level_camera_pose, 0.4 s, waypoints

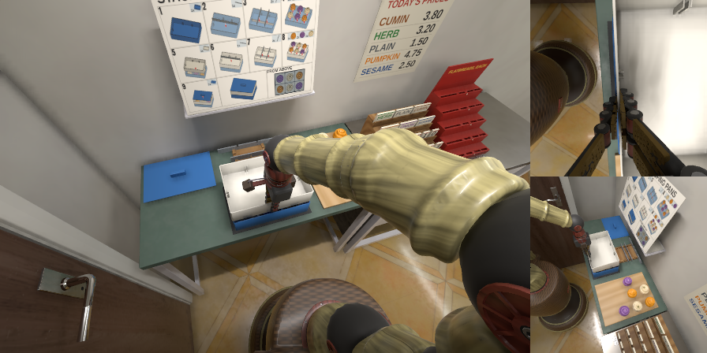R 27 653 342, -4 100 5, -29 -7 96, 2. Base. Camera 769, 0 82 57, 100 0 0
R507663335496600505471493596002 B500500500

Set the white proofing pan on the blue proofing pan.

R508665335495600506471493596000 B501500500
